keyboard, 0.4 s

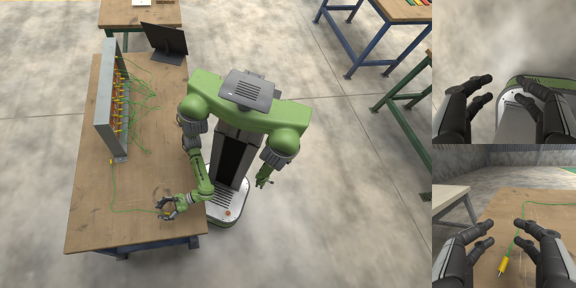R -179 1197 278, -87 38 -31, -34 -1 94, 34, tips 18 -25 147, 18 25 147, -18 26 147, -18 -26 147. L 492 1701 644, 21 96 21, -35 27 -90, 40, tips 18 28 147, 18 -28 147, -18 -28 147, -18 28 147. Base. Camera 2112, 7 87 49, 100 -8 0

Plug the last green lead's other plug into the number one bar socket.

R> a14 r5 w4 k1 e3 j1
